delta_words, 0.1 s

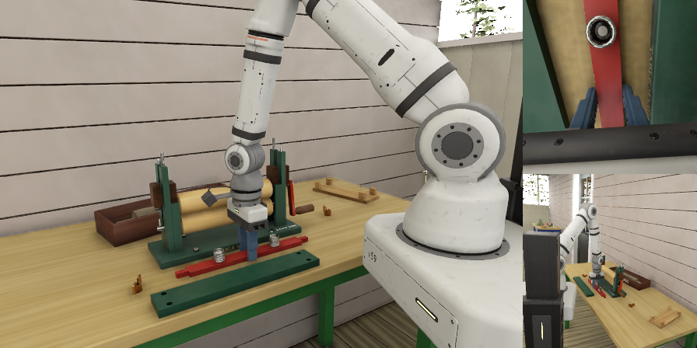R -39 376 766, 0 100 1, -50 -1 86, 30. Base. Camera 390, -1 24 97, 100 2 0

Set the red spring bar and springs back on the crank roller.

R up 8 tipaway 0 close 10 B500500500
